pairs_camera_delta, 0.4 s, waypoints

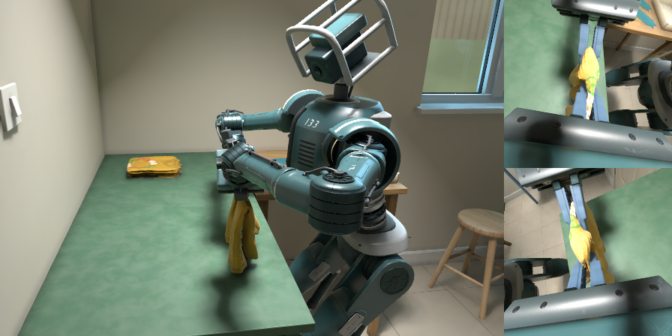R -35 60 1151, 12 90 -42, -99 10 -6, 8. L -25 72 1095, 2 43 90, 100 -3 0, 7. Base. Camera 616, 3 -94 -33

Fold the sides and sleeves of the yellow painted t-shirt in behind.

R: position x=-34 y=+16 z=+5 rotation rx=+0.1 ry=+1.6 rz=-4.2 grip=-2 | L: position x=-33 y=+13 z=+4 rotation rx=+0.1 ry=+1.4 rz=-4.8 grip=-2 | base forward=+0 left=+0 turn_left=+0.0
